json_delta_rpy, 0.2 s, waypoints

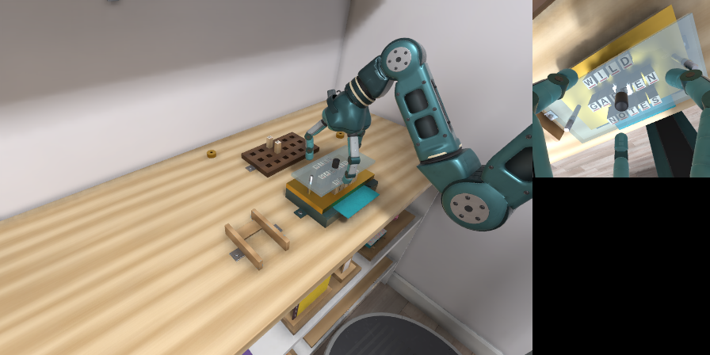R 414 47 900, 0 0 -100, -83 -56 0, 108, tips 0 -62 153, 54 31 152, -54 31 153. Base. Camera 95 487 1261, 62 -47 -63, -58 -81 2

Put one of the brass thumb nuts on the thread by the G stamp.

{"arm": {"position": {"x": 0.0, "y": 0.0, "z": 10.0}, "rotation": {"roll": 0.0, "pitch": 0.0, "yaw": -0.5}, "grip": 0.74, "thumb": {"thumb_x": 0.0, "thumb_y": -0.2, "thumb_z": 0.3}, "index": {"index_x": -0.1, "index_y": 0.7, "index_z": 0.3}, "middle": {"middle_x": -0.4, "middle_y": 0.5, "middle_z": -0.4}}}
